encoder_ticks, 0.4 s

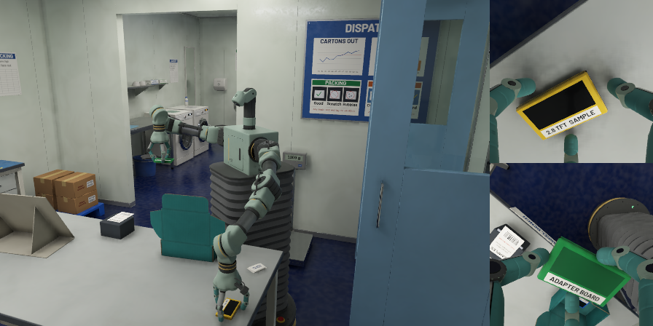R joints 99 49 -72 115 -129 141 49, 421 -240 1136, 0 0 -100, -82 57 0, 62, tips 0 -36 146, 34 21 146, -35 21 146. L joints 79 59 -116 41 -87 74 -2, 478 635 819, 0 0 -100, 77 64 0, 89, tips 0 53 146, 45 -27 147, -46 -27 147. Torso joints 400. Base. Camera 968 1580 1619, -49 -83 -26, -87 50 1
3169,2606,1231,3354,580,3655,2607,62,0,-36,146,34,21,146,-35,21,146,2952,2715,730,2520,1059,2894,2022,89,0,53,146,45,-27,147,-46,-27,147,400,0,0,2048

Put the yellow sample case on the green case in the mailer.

3170,2606,1231,3354,580,3655,2607,46,0,-30,145,15,16,140,-16,16,141,2948,2716,732,2526,1058,2886,2030,90,0,53,146,46,-27,147,-46,-27,147,400,0,0,2048
